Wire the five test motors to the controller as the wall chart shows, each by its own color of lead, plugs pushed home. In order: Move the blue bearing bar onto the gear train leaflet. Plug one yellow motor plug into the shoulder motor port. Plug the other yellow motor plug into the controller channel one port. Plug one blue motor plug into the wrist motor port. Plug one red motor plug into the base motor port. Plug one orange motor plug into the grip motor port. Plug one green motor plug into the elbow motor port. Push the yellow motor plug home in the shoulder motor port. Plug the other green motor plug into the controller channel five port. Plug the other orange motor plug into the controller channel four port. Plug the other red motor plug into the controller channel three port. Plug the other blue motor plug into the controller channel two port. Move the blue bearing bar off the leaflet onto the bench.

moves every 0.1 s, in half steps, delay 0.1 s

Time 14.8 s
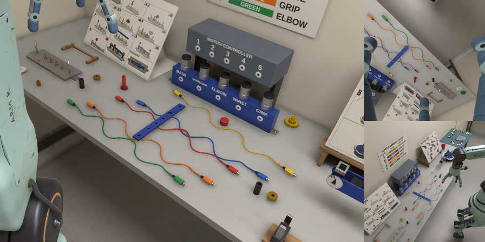C540 R452570407499600500408499539142t500418647i571541647m429541647e454509320

hold
B502502498
B507507493
B515513487
B523519480
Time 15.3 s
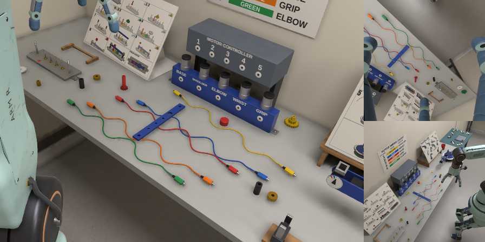C540 R453570409499600500409499540142t500418647i571541647m429541647e453509321

B529524474
B533528470
B537531467
B539532465
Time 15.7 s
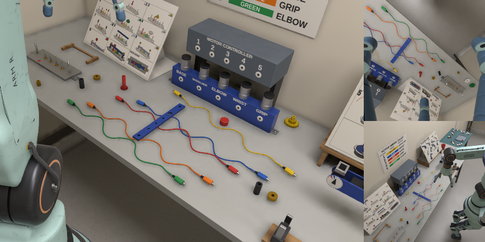C540 R455570426499600500412499548142t500418647i571541647m429541647e449509336

B539532464
B538532465
B536530468
B532527471
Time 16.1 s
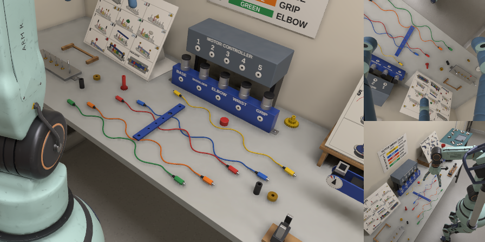C540 R460570446499600500418499557142t500418647i571541647m429541647e445509357

B527522476
B521517481
B513512488
B506506494
